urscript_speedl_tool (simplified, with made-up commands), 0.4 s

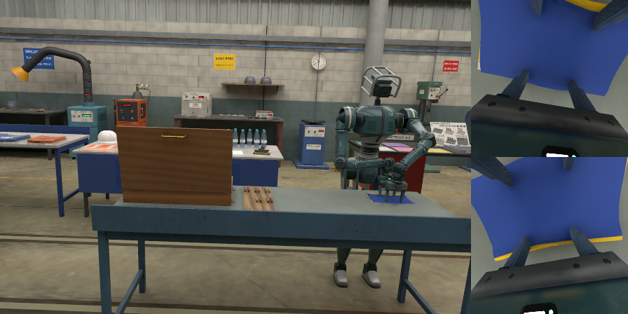R 988 657 2145, 0 99 -14, -100 1 2, 78. L 981 657 2038, 0 99 13, 100 0 -3, 78. Base. Camera 663, 1 20 98, 100 -3 0

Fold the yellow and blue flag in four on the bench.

right: speedl(in_tool([0.000, 0.001, 0.004, -0.01, 0.00, 0.00]), a=5)
right: rq_move(98)
left: speedl(in_tool([-0.002, 0.001, -0.001, 0.01, 0.01, 0.00]), a=5)
left: rq_move(98)
set_base([0.000, 0.000, 0.000])
